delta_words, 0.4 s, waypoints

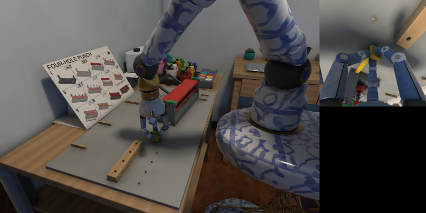R -26 402 593, 7 99 11, -89 2 45, 8, tips 0 -14 145, 17 4 149, -4 2 144. Base. Camera 453, -1 45 89, 100 3 0

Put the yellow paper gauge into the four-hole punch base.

R right 20 down 1 away 39 tipaway 0 close 8t500513493i470490483m514492489
